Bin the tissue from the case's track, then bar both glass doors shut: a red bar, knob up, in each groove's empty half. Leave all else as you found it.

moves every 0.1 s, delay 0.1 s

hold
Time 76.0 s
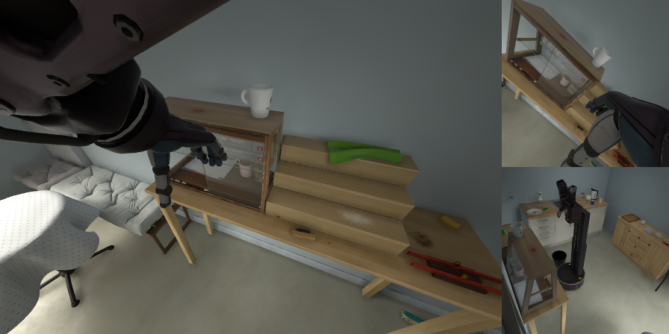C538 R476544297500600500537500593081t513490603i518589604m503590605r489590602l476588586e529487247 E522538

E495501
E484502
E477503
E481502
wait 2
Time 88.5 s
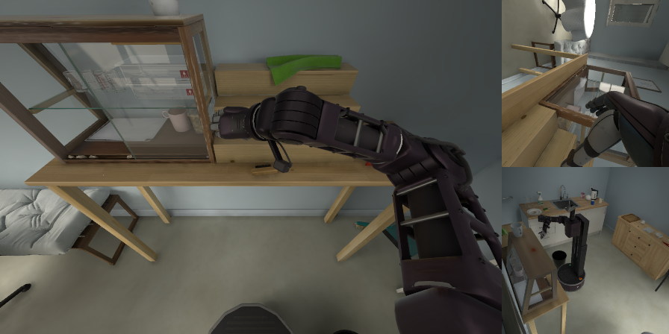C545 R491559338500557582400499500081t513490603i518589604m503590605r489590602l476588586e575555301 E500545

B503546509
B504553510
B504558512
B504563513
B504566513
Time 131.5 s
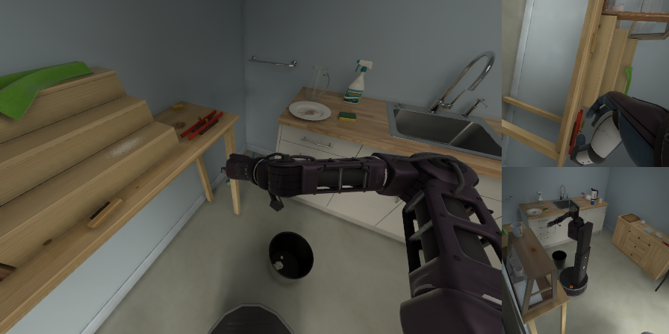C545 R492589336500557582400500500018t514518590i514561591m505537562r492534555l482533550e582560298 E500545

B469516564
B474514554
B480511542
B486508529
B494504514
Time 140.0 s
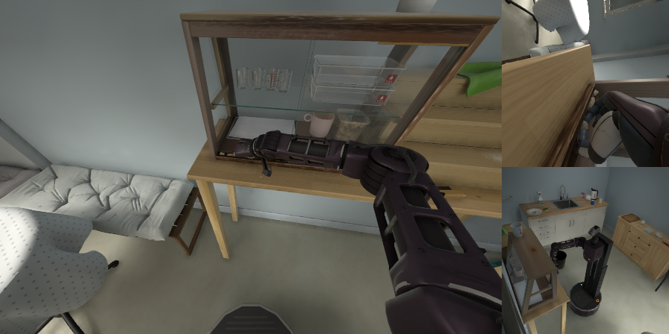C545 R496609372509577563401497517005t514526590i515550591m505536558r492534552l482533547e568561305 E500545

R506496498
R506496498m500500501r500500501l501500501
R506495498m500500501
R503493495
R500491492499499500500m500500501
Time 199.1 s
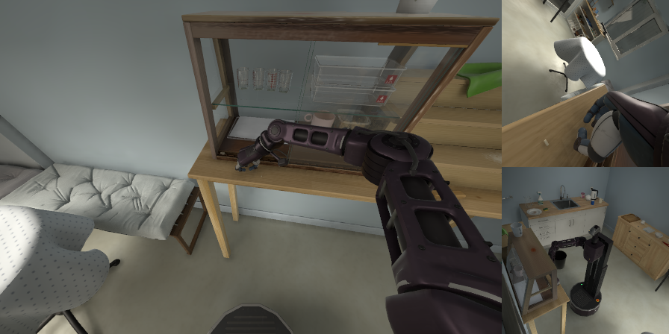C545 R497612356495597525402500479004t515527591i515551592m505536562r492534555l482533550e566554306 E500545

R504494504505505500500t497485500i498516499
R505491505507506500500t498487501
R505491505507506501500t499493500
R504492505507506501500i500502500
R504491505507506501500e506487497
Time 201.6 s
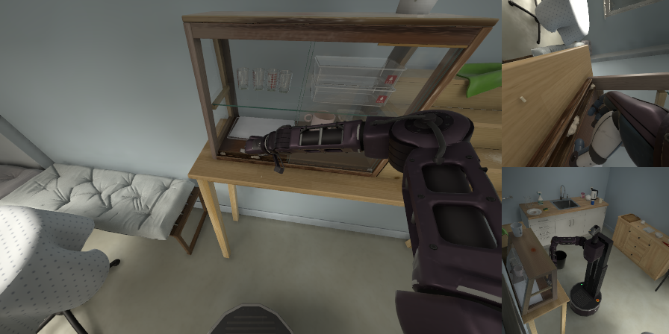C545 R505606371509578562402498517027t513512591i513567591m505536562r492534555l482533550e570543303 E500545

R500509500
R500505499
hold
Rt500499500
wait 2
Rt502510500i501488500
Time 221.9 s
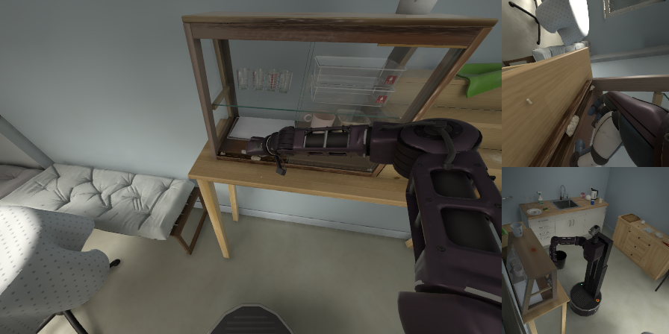C545 R506605369509577563402498517028t513512590i513568592m506537562r492534555l482533550e574545302 E500545

hold
hold
hold
R498508498
R497515498
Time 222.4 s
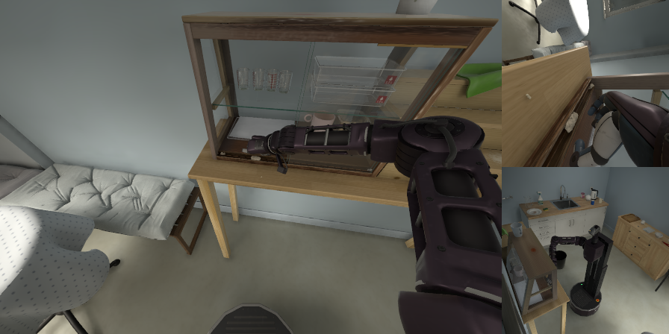C545 R506604370509577563402498517028t513512590i513568592m506537562r492534555l482533550e574545302 E500545

R498515498
R499510499
R499505499
hold
Rt501499500
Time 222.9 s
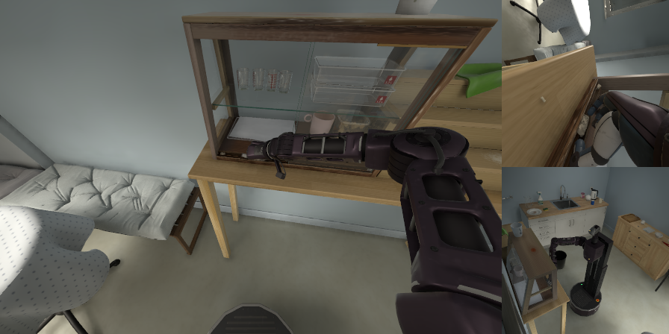C545 R506610370509577563402497517028t512512590i513568592m506537562r492534555l482533550e574550303 E500545

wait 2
Rt502509500i501489500
R499500499t501503500i500498499
Rt501503500i501497499m500500498r500500498l500500498
Rt500501499i500499499m500500497
Rt500501500r500500497
Rt500501500m500500497l501500498
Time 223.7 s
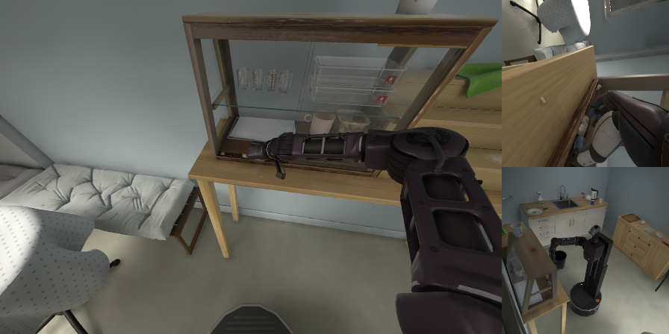C545 R506610370509578563402498517022t513516590i514563591m506537560r492534554l482533549e574550302 E500545

Rt500502500i500498500r500500498
Rr500501498l500501498
Rt500502500i500498500m500500499
Rt501502500
Ri500498500
Rt501502500
hold
Rt500502500i500498500
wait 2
R499498499t500502500i500498500
R499497498
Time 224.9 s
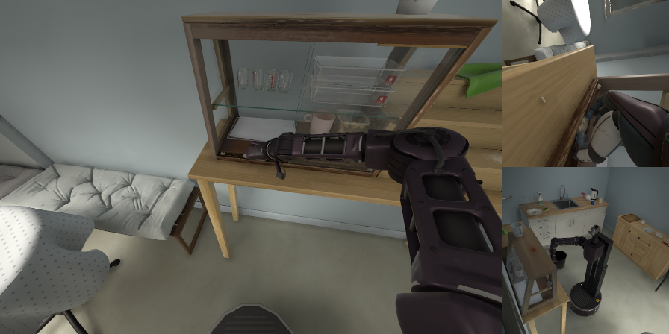C545 R506610370509577563402498517014t514521590i514558591m506537557r492535551l482534546e574550302 E500545

R499496498
R499495497t500502499i500498499
R498494495
R498494494
R498496495t500501500
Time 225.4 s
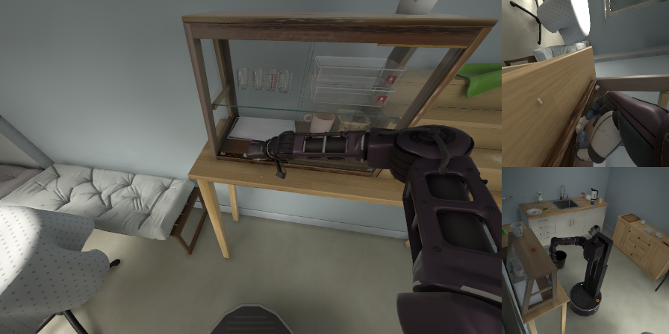C545 R506608369509577563402498517012t514523590i514556591m506537557r492535551l482534546e574549302 E500545

Rt500499501i500501501m499500505r500499505l500499504
hold
hold
R499498499t500498500i500501500m500500502
R499495499499502501500
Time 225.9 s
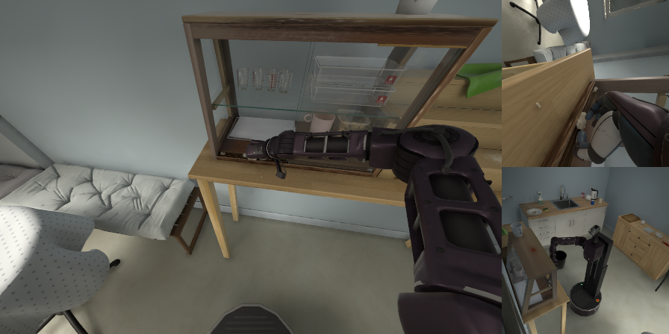C545 R506607368509578563402498517012t514522590i515557591m505537561r492534555l482533550e575548302 E500545

R499491500496509505500
R499489500493517510500
R499491500491521512500
R499494500490523513500e501509500
R498496500490523513500e499510501
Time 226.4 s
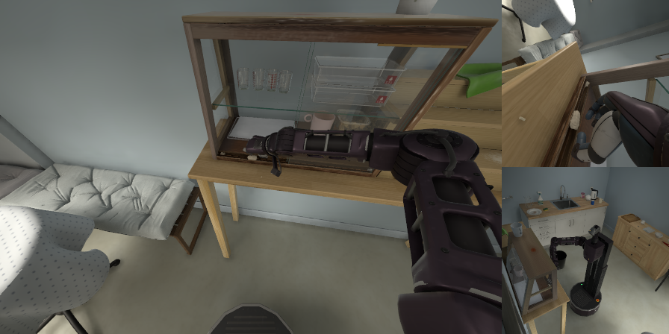C545 R506604368511584554408489537014t514521590i514558591m505537562r492534555l482533550e576551301 E500545

R498498499491523513500e497510502
R498499499491522513500
R499499500491522513500
R499499500490523513500
R499500499490522513500
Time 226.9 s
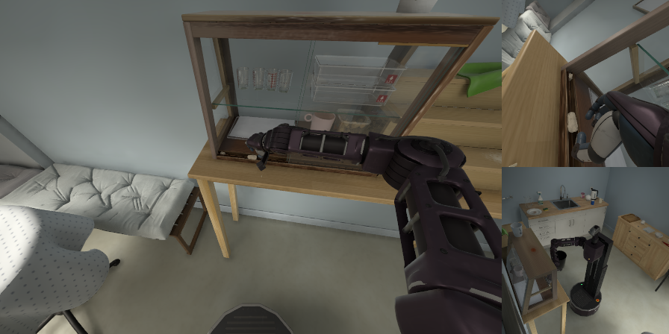C545 R506602368508594534433479572014t514521590i514558591m505537562r492534555l482533550e575555302 E500545

R499500499491522513500
R500500499491522513500
R500500499490523513500
R500500499490523513500e495503502
R499500499491522512500
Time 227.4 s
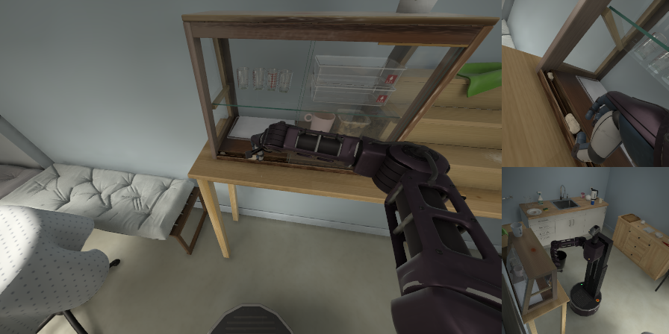C545 R505603367495598517472483594014t514521590i514558591m505537562r492534555l482533550e573559303 E500545

R500500499491522513500
R500500499490523513500
R500500499490521512500
R499500499494514507500
hold
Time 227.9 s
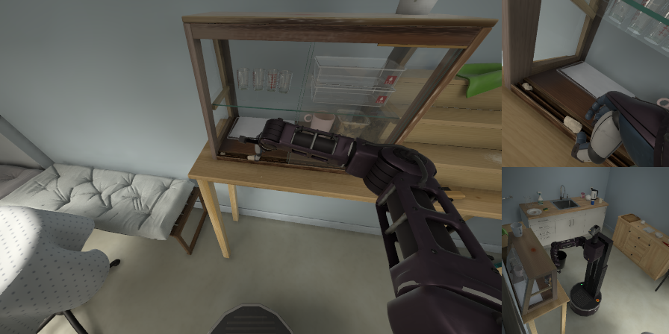C545 R505604367477597505512498599014t514521590i514558591m505537562r492534555l482533550e570562304 E500545

hold
hold
R492505502t500502500i500498500l501500500
R486510505t501507498i501493498m500500498r500500498l501500499
R487513505t500503499i500497499m500500499r500500499l501500500
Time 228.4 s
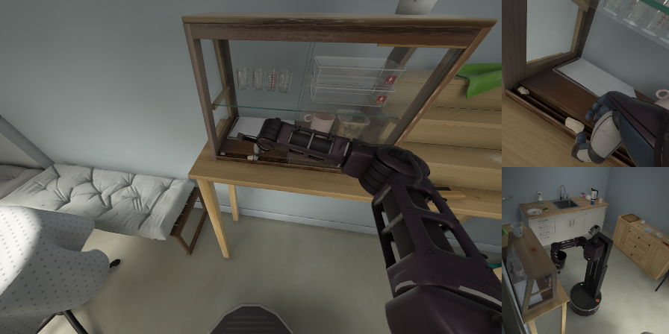C545 R504605367475597505517500598012t514522590i515557591m505537562r492534555l482533550e569562305 E500545

R493512502t501508497i501493497m500500498r500500498l500500499
R498507500t500498501i499503501m500500501r500500501l500500501
R500502499i499503502e501497500
R499500499500500501500e501497500
hold
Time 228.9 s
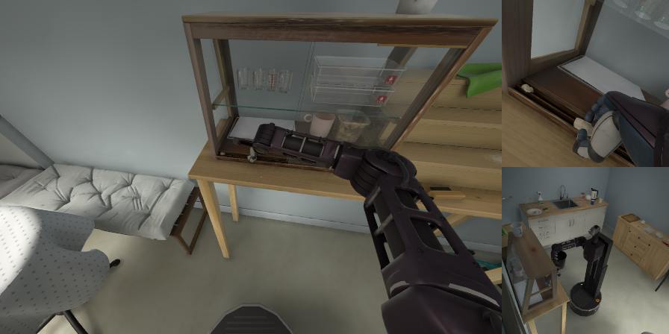C545 R501609369475597505517500599008t515525590i515554591m505537562r492534555l482533550e565564306 E500545

Ri500502501
Rt500504501i500496501
hold
Rt500504500
Ri501495500
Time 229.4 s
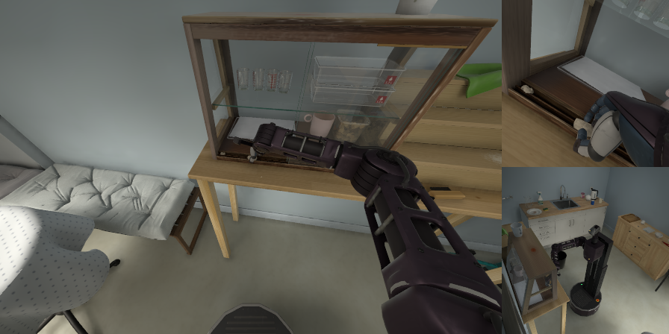C545 R501609369474597505517500598005t515527591i515552592m505537562r492534555l482533550e565564306 E500545

Rt500502500i501495500
Rt500497500i501495500
Rt500496500i500495500
Ri500495500
Ri500495500
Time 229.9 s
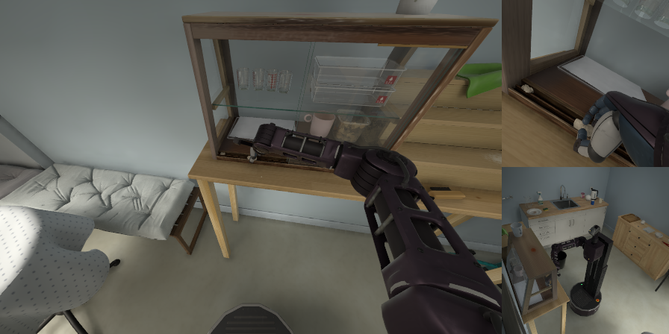C545 R501609369474597504517500598003t515525590i516546592m505537562r492534555l482533550e565564305 E500545

Ri501495499
Ri501495498
Rt500501500i500499499
Rt500504499i500498499m500500499r500500499l500500499
Rt500505500i500498500m500500501r500500501l501500500
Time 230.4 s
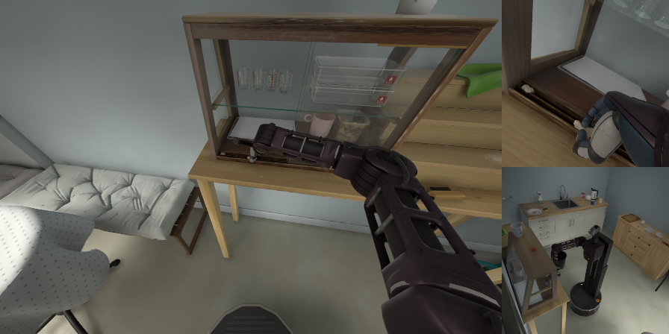C545 R501609369474597504517500598001t515525590i516541590m505537562r492534555l482533550e565564306 E500545

Rt500505500r500500501l500500501
Rt500505500m500500501
R499501499t500506500
Rt500506500l500500499
R499501499t500506500
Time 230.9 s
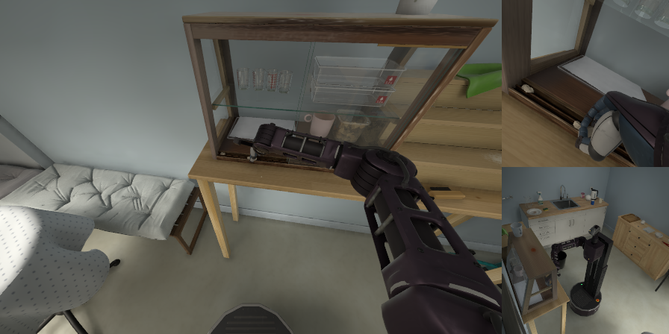C545 R501609369474597504517500598000t514531591i516540591m505536563r492534556l482533551e565564306 E500545

R499501499t501506499i500499500r500500499
R499502500t501507499
Rt501503497i501498498
Rt501505497i501496497m500500498r500500498l500500499
Rm500500497l500500498
Rr500500497
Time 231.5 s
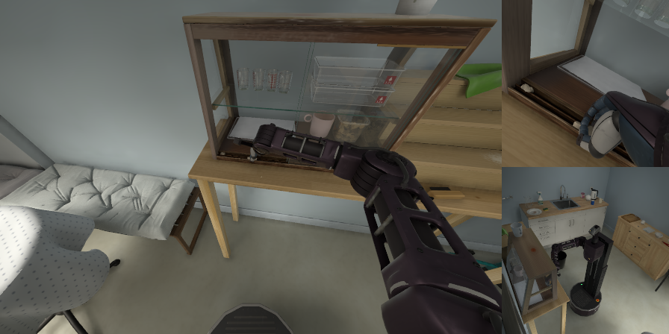C545 R501610369474597505517500598000t514533591i517541591m505536562r492534555l482533549e565565306 E500545

Rm500500497l501501498
hold
Rr500501499l500501499
Rm500500499r500501499l500500499
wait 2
R499499499
R499497499
R499495499
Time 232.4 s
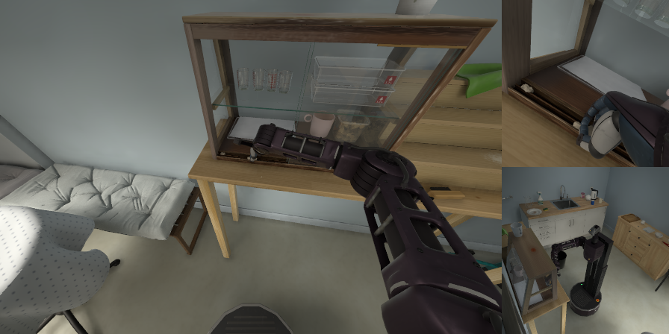C545 R501609369474597505517500598000t514533591i517541591m505537557r492535551l482534546e565564306 E500545

R498491499
R498488497
R498490497
R499494498t501504498
hold
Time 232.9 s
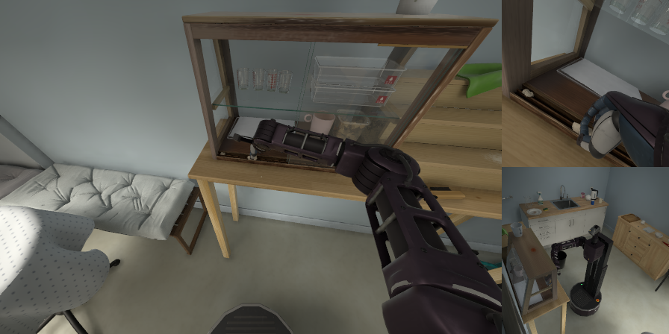C545 R501606368474597504517500598000t514534591i517541592m505537557r492535551l482534546e566563306 E500545

Rt501503498i500499498
Rm500500501l500500501
Rt501504498r500500501
hold
R501500498t501500499i500501500m500500501
R503501498t501494501i499508501m500500502r500500502l500500501
Rt500490501i498512500m500499503
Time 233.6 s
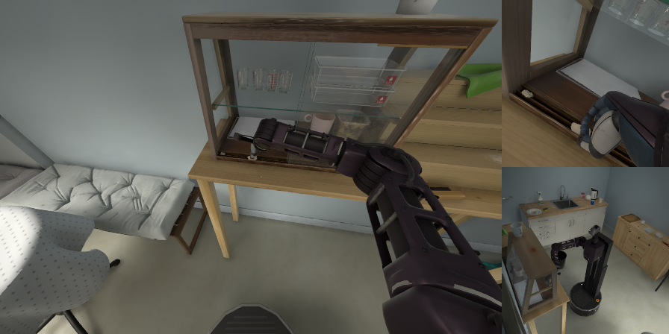C545 R502605368474597504517500598000t514533590i516543591m505537559r492535552l482534547e566562305 E500545

R500500499t500490501i498511500l500500501
R499501499t500494500m500500502r500500502l500500501
R499502499t500497499l500500501
R499504499m500501501l500500501
R499505499r500499501l501499501
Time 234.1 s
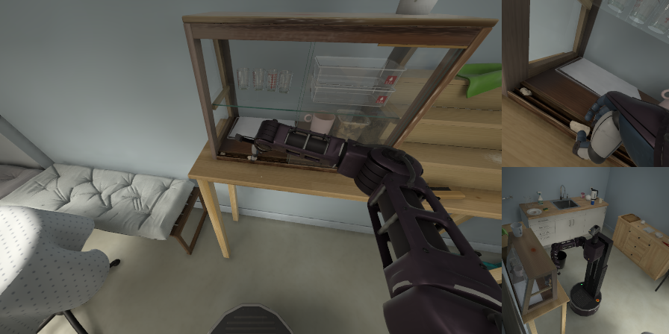C545 R503606368474597504517500598010t514523591i514556592m505536562r492534555l482534549e567563305 E500545

R499506499
R499505499
R499504499
R499502499
R499501499
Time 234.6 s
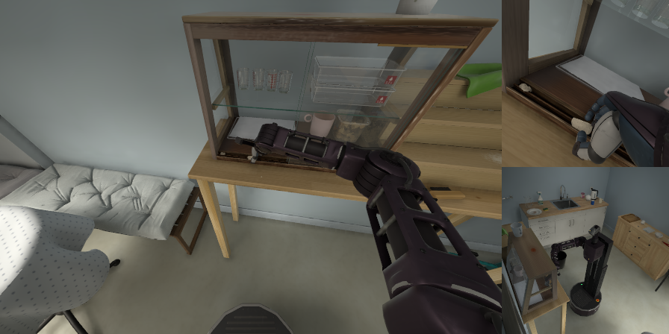C545 R503609368474597504517500598011t514523590i514556591m505536562r492533556l482533550e567565305 E500545

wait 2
Rt500505500i500496501
hold
R498501498i500496500
Ri501495500
Ri501495500
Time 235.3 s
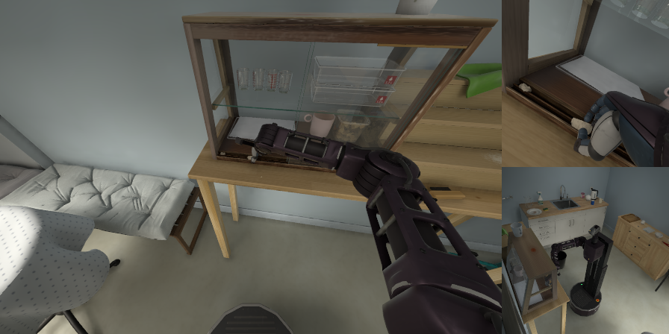C545 R503609368474597505517500598004t514527590i515552591m505536562r492533556l482533550e567565305 E500545

R499501499t500496500
Ri500496500
Ri500496500
Ri500496500
Ri500496500
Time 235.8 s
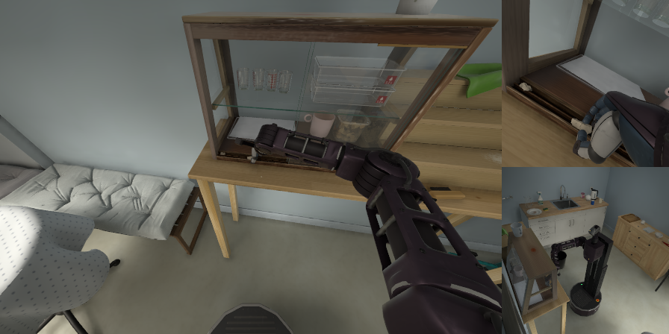C545 R503609368474597504517500598004t514524590i516545591m505537562r492533556l482533550e567565305 E500545

Ri500496499
Ri501496499
Ri501496499
Rt500503499i500498499m500500499r500500499
Rt501504499m500500498r500500498l500500498
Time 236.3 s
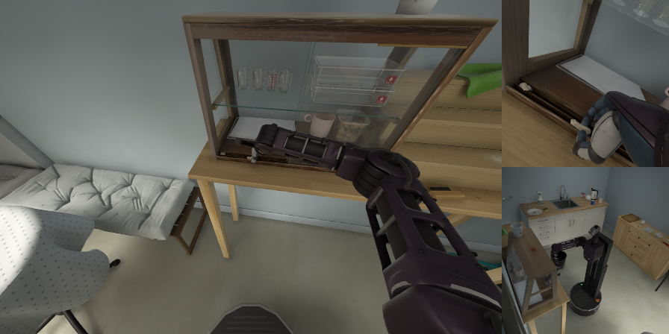C545 R503609368474597504517500598003t514524590i517541591m505537562r492533556l482533550e567565305 E500545

R499500498t501504499i500499499m500500497r500500497
R499501498i501498499
R499502498t500503499m500500497r500500498l500501499
R498502498i500497498l500501499
R498502497r500501498l500501499
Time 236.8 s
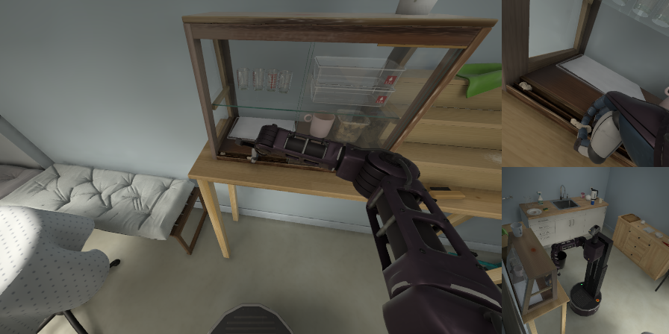C545 R503610368474597505517500598000t514527590i517541591m505537558r492533553l482533547e567565305 E500545

hold
hold
R499502498
hold
R499501498
R499501498
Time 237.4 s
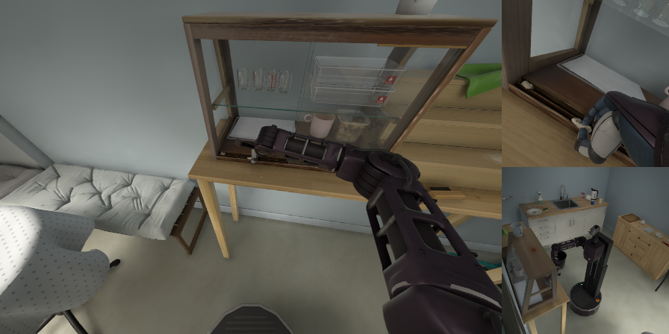C545 R502610367474597505517500599000t514527590i516541590m505537558r492534551l482534547e567565305 E500545

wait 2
R498500498
R498500497
R498499495
R498498494
R498497494
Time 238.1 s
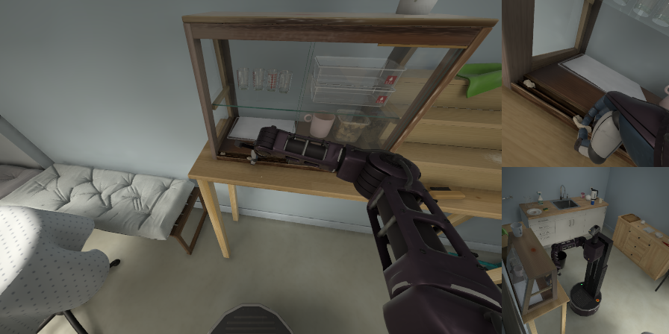C545 R502610366474597504517500598000t514527590i516541590m505537558r492534551l482534547e567565305 E500545

R498497494
R498497493
R498497492i501497499
R498497494
R498498496t501503500
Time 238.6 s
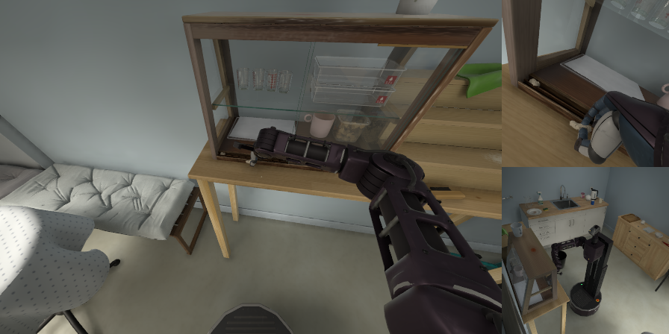C545 R502609363474597505517500598000t514527590i517541591m505537558r492534551l482534547e568565304 E500545

Ri500497498
hold
Ri500496498
hold
R499498498501499499500t501504499
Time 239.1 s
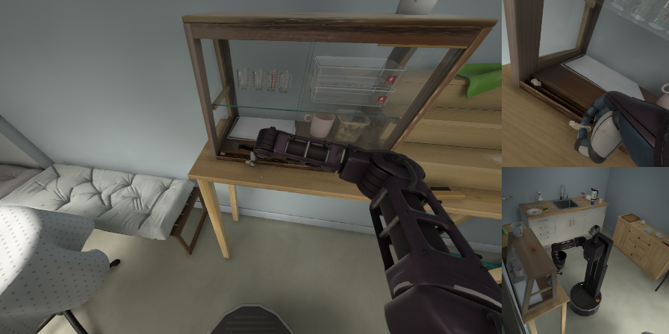C545 R501609363474597504517500598000t514527591i517540591m505537558r492534551l482534547e569565304 E500545

R498492492503495496500
R496487485506491493500e506488499
R494487484507488491500
R494491487508486490500
R495494490508486490500
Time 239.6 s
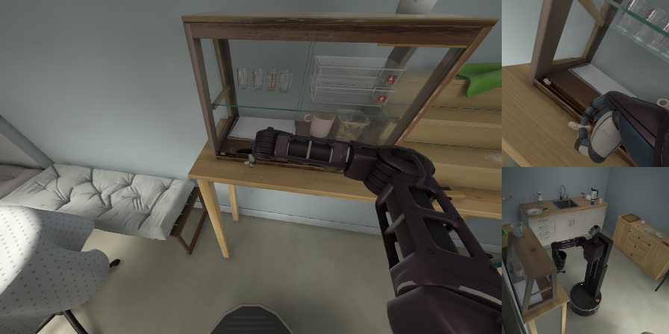C545 R500604358483598510504491600000t514528591i518540591m505537558r492534551l482534547e570561304 E500545

R495494491508486490500
R495495491508486490500
R495495491508485490500
R495495491509485490500
R495495491508486490500
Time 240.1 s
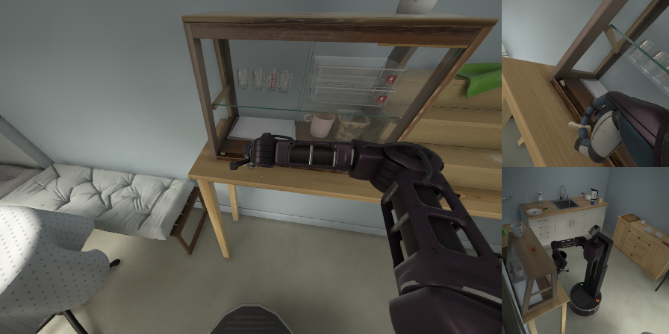C545 R499602354497598521476479595000t514528591i518540591m505537558r492534551l482534547e571558304 E500545

R495495491508486490500e503492499
R495495491508486490500e502490500
R495496491509486490500e503492499
R495496490508485490500e502494499
R495495490508485490500e504494498
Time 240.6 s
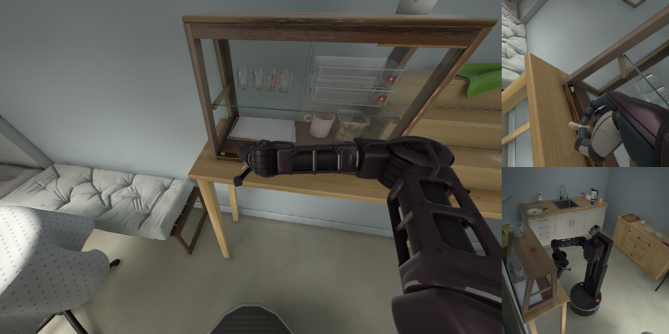C545 R497600351506593536449472581000t514528591i518540591m505537558r492534551l482534547e572555303 E500545

R496495491508486490500e504492498
R496496491508486490500e504493498
R495495491509486490500e501491499
R495496490509486490500
R496496490508486490500
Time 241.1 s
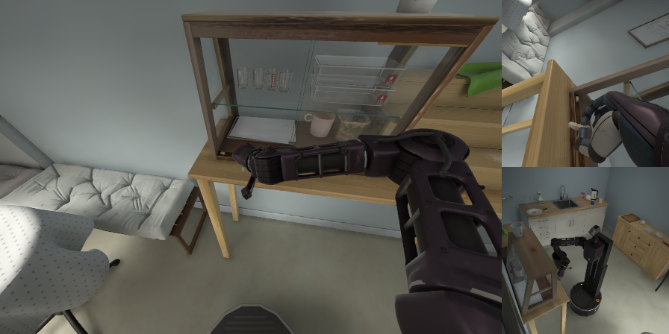C545 R496597347511585552426473561000t514528591i518540591m505537558r492534551l482534547e574551303 E500545

R496496491508486490500
R496496491508486491500
R496496491508486491500
R496496491508486490500
R496496491508486490500
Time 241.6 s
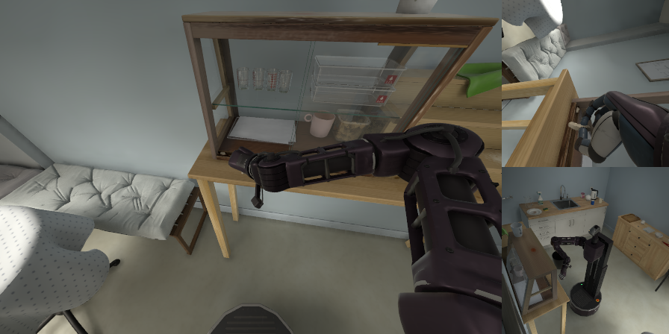C545 R494595343510574566409480537000t514528591i518540591m505537558r492534551l482534547e575547302 E500545

R496496491508485490500
R497496491509485490500
R497496491509486490500e501486497
R497496491508486490500e500485497
R496496492507487490500
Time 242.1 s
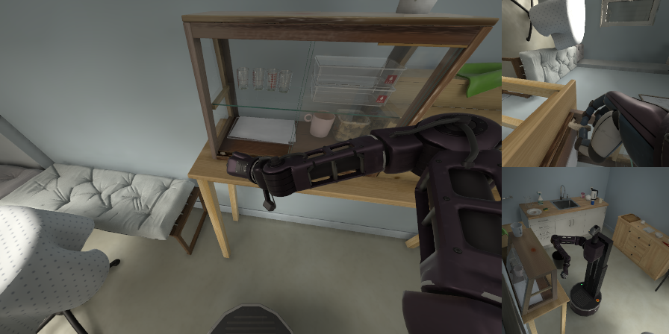C545 R492592340504562578401493511000t514528591i518540591m505537558r492534551l482534547e576543300 E500545

R497497495505491494500
hold
hold
hold
hold
B500499499
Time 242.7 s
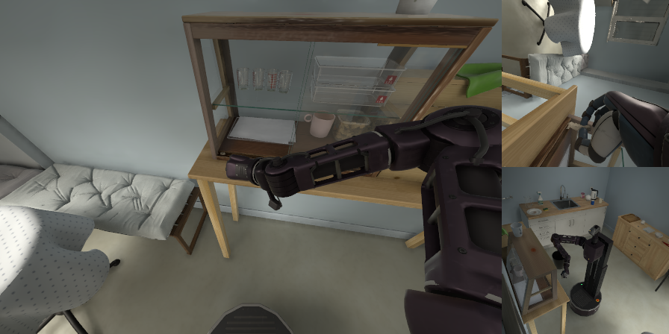C545 R492591338500557582400500500000t514528591i518540591m505537558r492534551l482534547e576539299 E500545

B500495492
B501488479
B501479463
B501471450
B501465440
